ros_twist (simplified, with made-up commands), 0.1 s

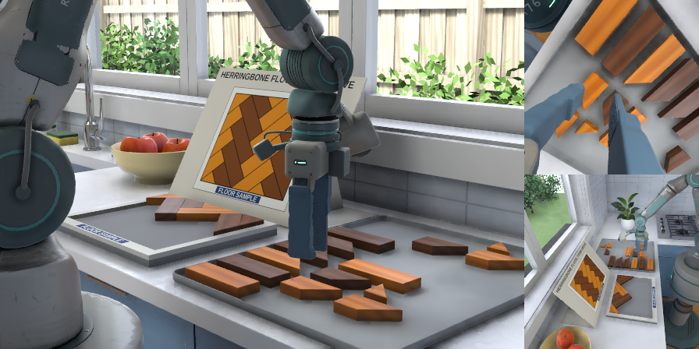R 450 40 67, 0 1 -100, 78 63 1, 44. Base. Camera -115 -853 379, 47 86 -20, 88 -48 -1

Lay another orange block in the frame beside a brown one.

twist: {linear: {x: 0.028, y: -0.255, z: -0.005}, angular: {x: 0.03, y: 0.02, z: -1.02}}
gripper: {position: 0.044}
cmd_vel: {linear: {x: 0.000, y: 0.000}, angular: {z: 0.00}}
